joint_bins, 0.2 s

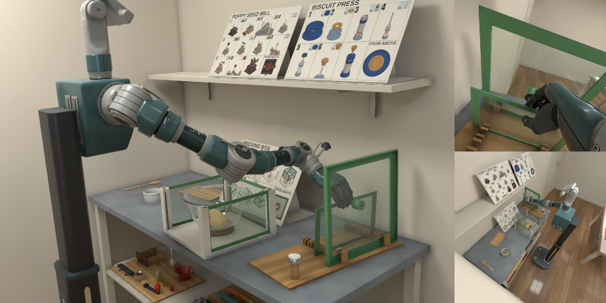R joints 50 28 -42 50 -6 -87 120, 674 -440 167, 31 -28 -91, -21 -95 22, 14, tips 15 32 124, 21 62 126, 4 61 125, -12 62 121, -27 64 109. Torso joints 907. Base. Camera -548 -1362 710, 60 76 -23, 77 -63 -5

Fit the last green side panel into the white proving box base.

128 128 128 128 128 128 128 13 128 132 128 128 123 128 128 124 129 128 125 128 127 124 128 128 128 128 128
